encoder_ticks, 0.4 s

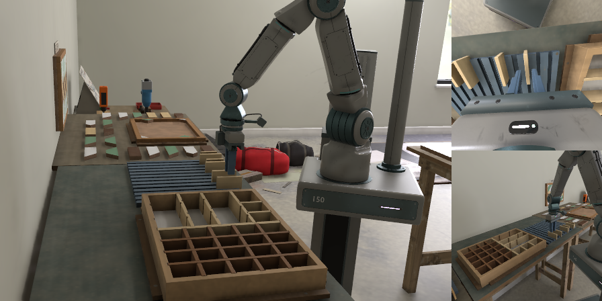R joints 35 19 -41 133 22 34 -30, 173 -332 68, 0 0 -100, 89 46 0, 21. Torso joints 487. Base. Camera 1538 -55 502, -94 -20 -26, -22 97 5
2445,2264,1586,3565,2299,2435,1710,21,487,0,0,2048

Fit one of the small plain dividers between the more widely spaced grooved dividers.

2453,2273,1595,3567,2310,2425,1700,21,487,0,0,2048
